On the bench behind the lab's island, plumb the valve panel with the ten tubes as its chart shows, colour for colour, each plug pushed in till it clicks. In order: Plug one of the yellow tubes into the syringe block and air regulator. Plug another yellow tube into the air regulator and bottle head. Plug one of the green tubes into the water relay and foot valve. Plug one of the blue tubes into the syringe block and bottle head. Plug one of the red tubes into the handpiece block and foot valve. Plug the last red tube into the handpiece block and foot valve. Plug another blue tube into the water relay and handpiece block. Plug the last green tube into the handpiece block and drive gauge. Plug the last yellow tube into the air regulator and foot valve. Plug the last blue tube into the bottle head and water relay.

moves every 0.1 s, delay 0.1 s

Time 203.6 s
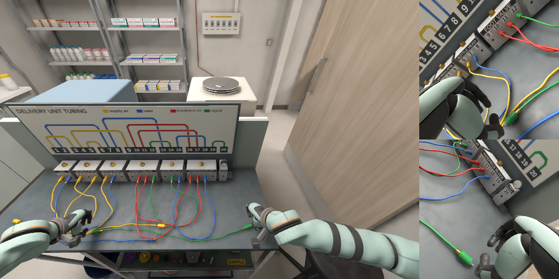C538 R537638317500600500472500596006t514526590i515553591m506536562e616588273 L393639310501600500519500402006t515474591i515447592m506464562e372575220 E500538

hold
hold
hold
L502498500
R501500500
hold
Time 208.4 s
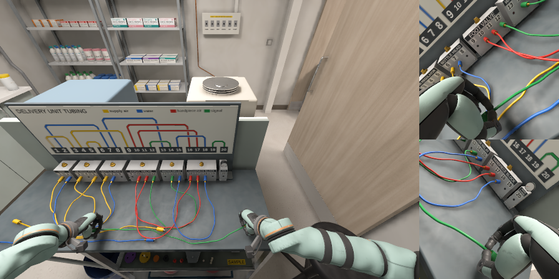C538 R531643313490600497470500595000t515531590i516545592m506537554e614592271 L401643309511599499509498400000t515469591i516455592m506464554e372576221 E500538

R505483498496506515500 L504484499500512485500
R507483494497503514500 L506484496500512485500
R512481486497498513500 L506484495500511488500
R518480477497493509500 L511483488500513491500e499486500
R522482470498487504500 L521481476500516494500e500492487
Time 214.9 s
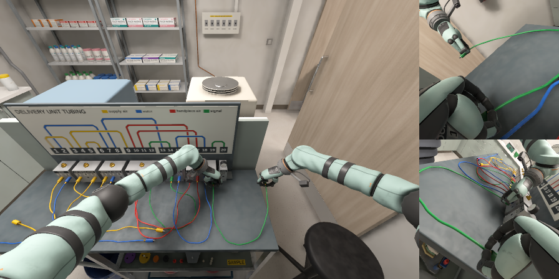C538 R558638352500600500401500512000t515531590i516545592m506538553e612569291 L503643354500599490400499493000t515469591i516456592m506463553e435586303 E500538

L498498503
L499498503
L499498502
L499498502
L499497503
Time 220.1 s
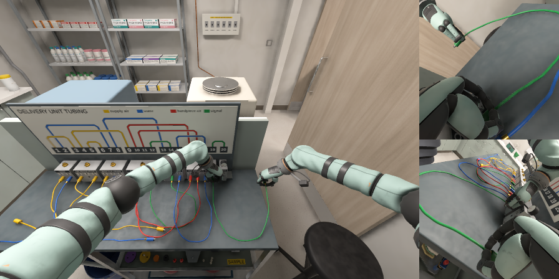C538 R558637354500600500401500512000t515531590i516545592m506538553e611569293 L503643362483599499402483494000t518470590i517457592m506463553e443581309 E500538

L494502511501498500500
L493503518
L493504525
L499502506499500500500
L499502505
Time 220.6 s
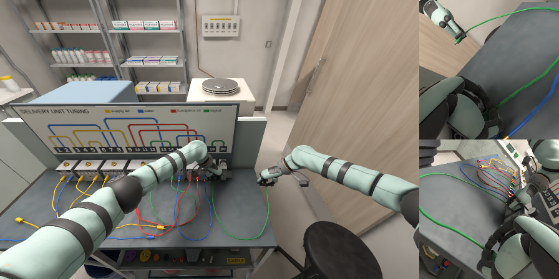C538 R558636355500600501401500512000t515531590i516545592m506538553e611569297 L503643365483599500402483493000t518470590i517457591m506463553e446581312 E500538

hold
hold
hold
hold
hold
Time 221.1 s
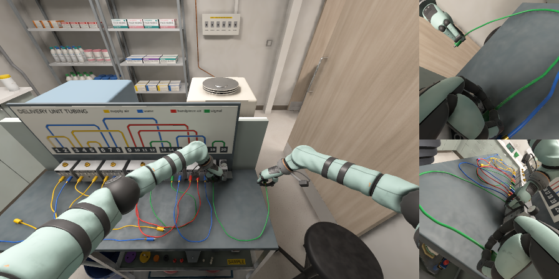C538 R558637354500600500401500512000t515531590i516545592m506538553e611569293 L503643362483599500402483493000t518470590i517457592m506463553e443581309 E500538

L498502504
L498502502t498491497i500505496m500500501
Lt498498499i500497499m500500505
R498499501 L498501502t498503500i499491500m500501507
R492498500 L497494501t498504501i499490501m499501505
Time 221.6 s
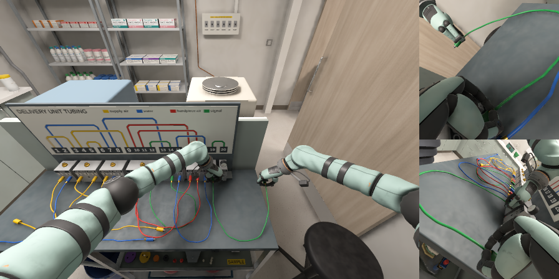C538 R558637353500600500401500512000t515531590i516545592m506538553e611569293 L503643361483599499402483493000t517470590i516457591m506463555e442582308 E500538

R483496500500499500500 L493486498500499499500t497504501i498490501m499500505
R471495500500498500500 L479484494500499498500t497503501
R460494498500498500500 L463487491500498496500t499501500i500499500
R454494497501497500500 L454491490500497495500i500501500
R453496497501497500500 L451495490500497495500
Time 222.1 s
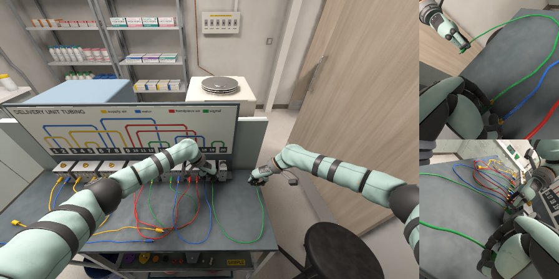C538 R546636352500600499400500510000t515531590i516545592m506538553e606569295 L494638358486599499401486491008t514475591i515445592m505463562e428582304 E500538

R453498499500498500500 L452498491500497495500t500499500
R454500500500498500500e471502519 L453500492500498495500
R457503501500497500500 L454501492500498495500
R462506502 L457502493500497495500
R475509503501499500500 L467503494
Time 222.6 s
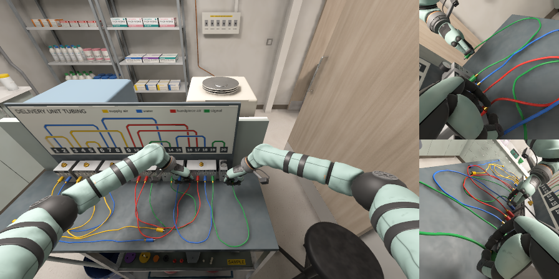C538 R521637353500600499400500504000t515531590i516545592m506538553e593571304 L469637354496600500401496486006t514474590i515446592m505463562e405585294 E500538

R490511505 L478502495500499498500
R498507503 L490500497
hold
hold
hold
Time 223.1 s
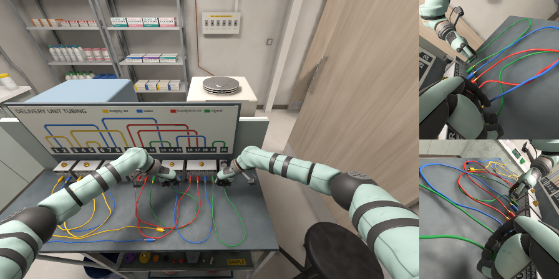C538 R514641355501600500400501503000t515531590i516545592m506538553e585575306 L458638352500600500401500484006t514474590i515446592m505463562e399586288 E500538

hold
hold
hold
L501499499
hold
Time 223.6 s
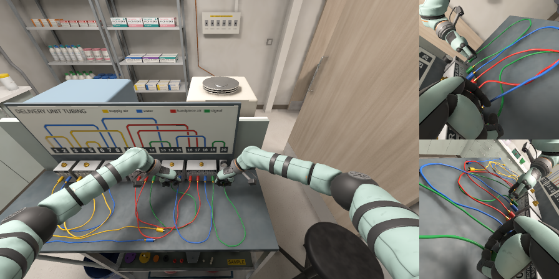C538 R514641354500600500400500503000t515531590i516545592m506538553e586575306 L458638352500600500401500484006t514474590i515446592m505463562e399586288 E500538

hold
L501498498
hold
R501499498
R503501498500501501500
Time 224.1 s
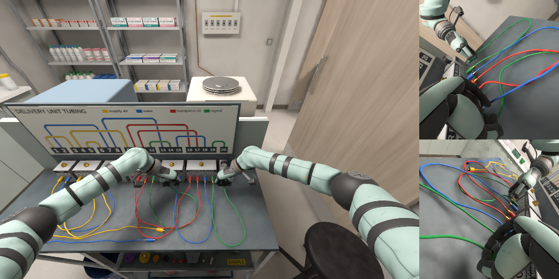C538 R514641354500600500400500503000t515531590i516545592m506538553e585575306 L458638352500600500401500484006t514474590i515446592m505463562e399586288 E500538

R504501499
R502499501
R501499502
R500499502
R500498502
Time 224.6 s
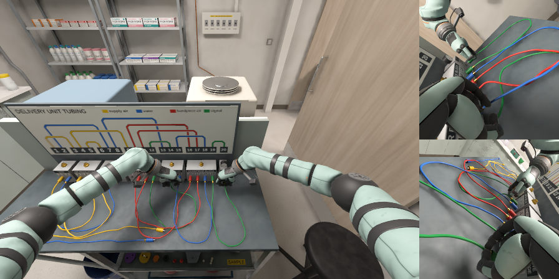C538 R515642355500600500400500504000t515531590i516545592m506538553e586575306 L458638352500600500401500484006t514474590i515446592m505463562e399586288 E500538

R500498502
R500498503
R501498503
R500498503
R499498504
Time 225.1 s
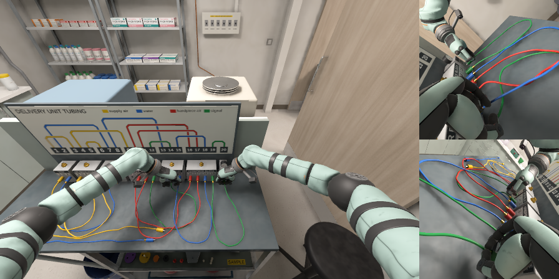C538 R515642357500600500400500504000t515531590i516545592m506538553e584576307 L458638352500600500401500484006t514474590i515446592m505463562e399586288 E500538

R499498506
R500498508
R501499510
R501500512
R502499512
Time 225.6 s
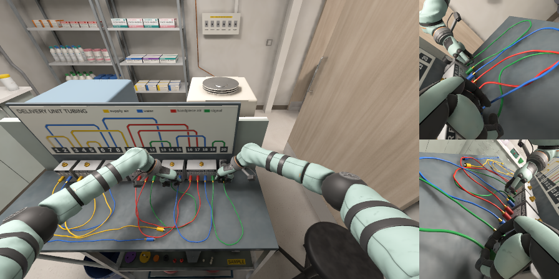C538 R514642361500600500400500504000t517531590i516545592m506538553e581576309 L458638353500600500401500484006t514474590i515446592m505463562e399586290 E500538

hold
R502499508500501500500
hold
R502499505
R502498501 L500500503499500500500
R502499499
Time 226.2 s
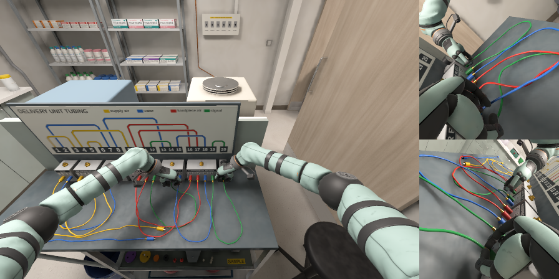C538 R514642362500600500400500504000t517531590i517545592m506538553e580576309 L458638353500600501401500484006t514474590i515446592m505463562e399586290 E500538

L501499500
R501498499
hold
hold
R501498498t499505498i501496497
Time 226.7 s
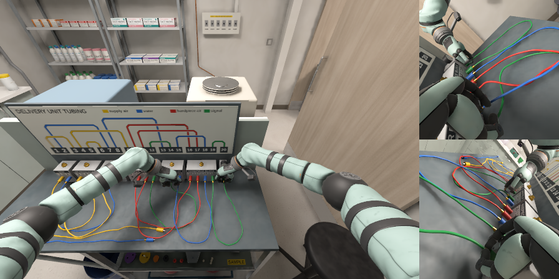C538 R514642360500600500400500504000t517531590i516545592m506538553e581576308 L458638352500600500401500484006t514474590i515446592m505463562e399586289 E500538

R501498496t499501499i500501499m500499504
Rt499496500i499506500m500501506
R500497497t499495500i499507500m500499508 L500498499
R500489496t499494500i498507500m500499506 L496496498500501500500
R496482495t500497501i499504500m499499504 L492494497500502500500
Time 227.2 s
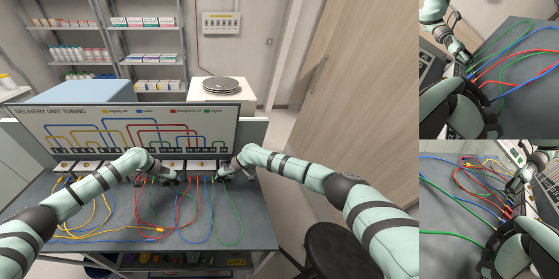C538 R514642359500600500400500505002t515529590i516550591m506537558e582576307 L458639352500600500401500484006t514474590i515446592m505463562e399586288 E500538

R480485495i499501500e491491507 L486494497500504500500
R467492496500499501500e478496509 L479494497500506500500
R471501498e477503506 L476495497500506500500
R483509499500499501500e482508502 L478496497500506500500
R493512500 L483496497500505500500
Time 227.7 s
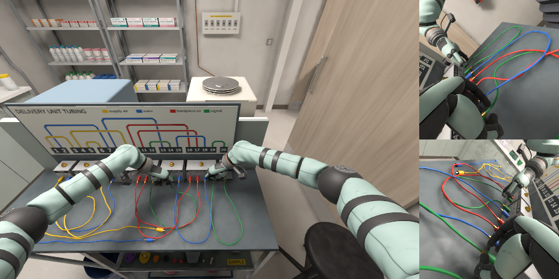C538 R504637357499600500400499504006t515526591i515553592m505536562e577573310 L449636351500600500400500492006t514474590i515446592m505463562e395584287 E500538

R500511500 L490496498500504500500
R502506500 L496497498
hold
hold
hold
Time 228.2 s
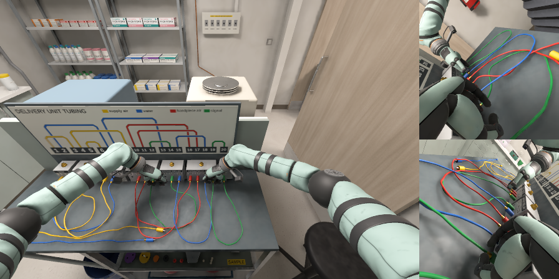C538 R502642358498600500400498503006t515526591i515552591m505536562e573576309 L444635350500600500400500498006t514474590i515446592m505463562e393582286 E500538

hold
hold
Rt500506500i501496501
hold
Ri501495500
Rt499499500i500494500 L500498499
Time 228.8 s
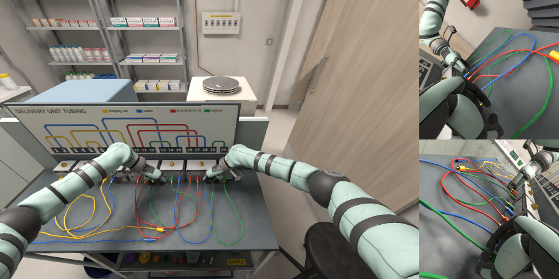C538 R502642358498600500400498503001t515529591i516550592m505536562e574576309 L444635350500600500400500498006t514474590i515446592m505463562e394582286 E500538

Ri500495499
Ri500495499
Rt500500499i500499499
Rt501505498i501496498m500500499
Rt501508496i501494496m501500497
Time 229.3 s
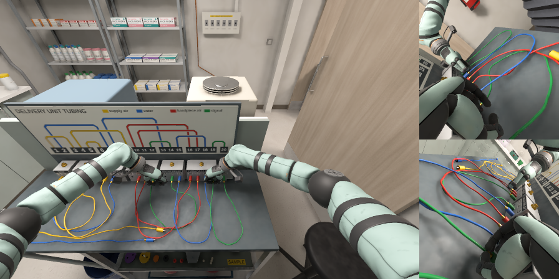C538 R502642358498600500400498503000t514529591i516545592m505536562e574576309 L444635350500600500400500498006t514474590i515446592m505463562e394582286 E500538

Rt501505498i501496498
R501498501500500501500i501496498m500500497
R501498506500500503500m500500497
R502498509500500504500t500505498
R502498510i501494497m500500497
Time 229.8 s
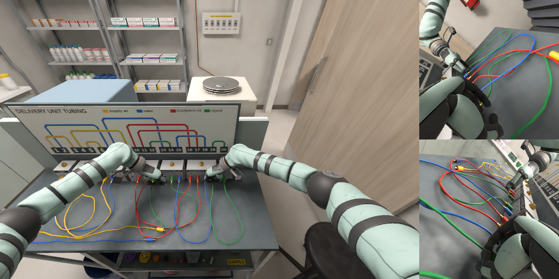C538 R502642360495600500400495503000t516530590i516544592m505536558e573577310 L444635350500600500400500498006t514474590i515446592m505463562e394582286 E500538

R502499508t499507497i501493496
Rt499508496i501492495m500500497
Rt498509496i500491495
Rt499509495i501491494m500501498
R503499505
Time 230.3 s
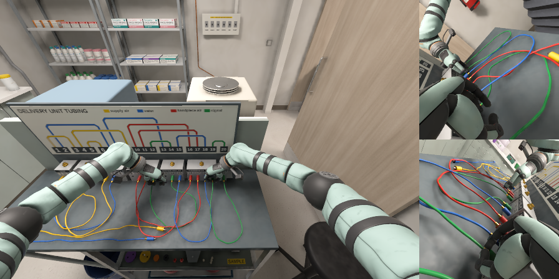C538 R502642362494600500400494502000t518531590i517544592m505536554e571578311 L444635351500600500400500498006t514474590i515446592m505463562e394582288 E500538

R502498500t498509495
R502498499
hold
hold
R502498500
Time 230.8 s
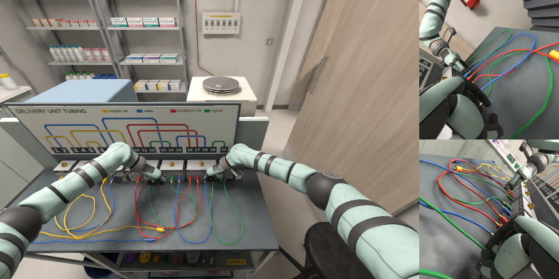C538 R502642360494600500400494503000t516531590i516544592m505537553e573578309 L444635351500600500400500498006t514474590i515446592m505463562e394582286 E500538

hold
R501498499t500508496i502492495
R501498497t499503498i500498497m500500502
R502498496t499497500i500506499m500499506
Rt499495501i499508500m500499508
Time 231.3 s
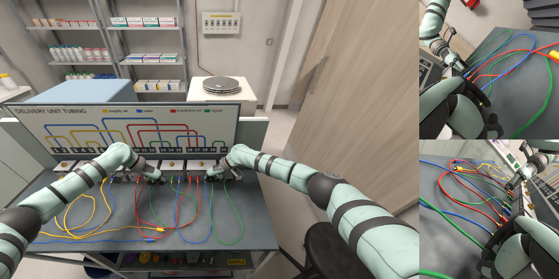C538 R502642359494600500400494503000t515531590i516545592m505537554e573578308 L444635350500600500400500498006t514474590i515446592m505463562e394582286 E500538

R501493496t499494501i499508500 L500498497500499500500
R502485495500502500500t500496501m500500504 L498498496500497500500
R506483492500506499500t500499500i500502500 L495498494500494500500
R513488487500512499500 L493499492500491500500
R518494484500516500500i500499500 L491499490500488500500
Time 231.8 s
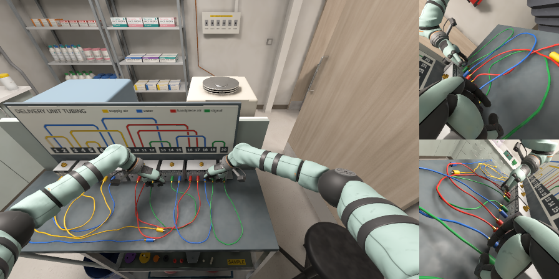C538 R504637356496600500401496510007t515526591i515554591m505536562e579575309 L442635349500600500400500491006t514474590i515446592m505463562e392582284 E500538

R519496483499517500500e529484494 L490498489500487500500
R519497483499517500500 L489498488500487500500
R519497483499517500500 L488498488500487500500e485493483
R518497483499518500500 L488499489500486500500
R518498483499518500500 L488499489500486500500
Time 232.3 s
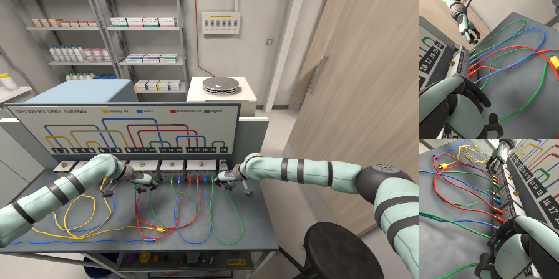C538 R514636348496600501409496542006t515526590i515553591m505536562e595566305 L436635343500600500406500466006t514474590i515446592m505463562e383581274 E500538

R518498482499517500500 L488498488500487500500
R519498483499518500500 L489498488500487501500
R519499484499518499500 L489498489500486501500
R518499484500518499500 L489498489500486500500
R518499484500518500500 L488499489500487500500
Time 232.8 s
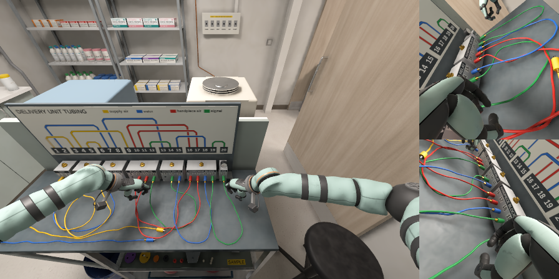C538 R525636339497600501429497570006t515526590i515553591m505536562e607570296 L429635337500600499418499442006t514474590i515446592m505463562e376577264 E500538

R518499483499518500500 L488499488500487500500
R519499483499518499500 L488499488500487500500
R519499484500517499500 L489499489500486500500
R518498484500517500500 L489499489500486500500
R519498484500518500500 L488498488500487500500
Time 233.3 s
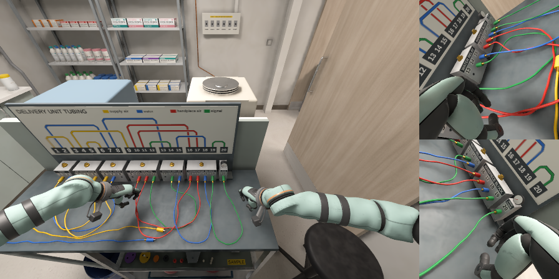C538 R535636331498600501456498590006t515526590i515553591m505536562e614575285 L422636331500600499437500423006t514474590i515446592m505463562e371573255 E500538

R519499484500518499500e507504487 L488498488500487500500
R518499483499518499500 L488499489500486501500
R518498484499518499500 L488499489500486500500
R518498484500517499500 L488499489500487500500
R518498483500517499500 L489499489500487501500
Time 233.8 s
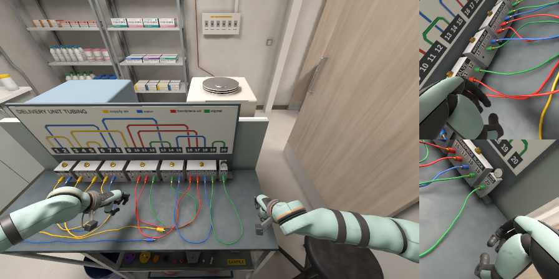C538 R546635322499600501490499599006t515526590i515553591m505536562e619578277 L415635326500600500459500409006t514474590i515446592m505463562e369570246 E500538

R518498484499517500500 L490498489500488501500
R516499486499515500500 L492498491500490500500
R512499490500511499500 L495499494500493500500
R507499494500506499500 L497499496500496500500
L499499498
